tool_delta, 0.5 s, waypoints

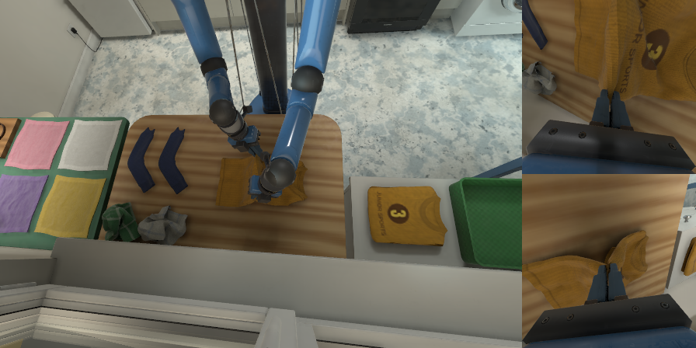R -106 771 343, 32 93 -17, 94 -34 -7, 8. L -109 772 186, -41 91 -2, 91 41 -7, 8. Base. Camera 1028, -11 94 32, 99 12 0

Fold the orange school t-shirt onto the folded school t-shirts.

R499504489500500500499 L499495489500500500501 B500500500
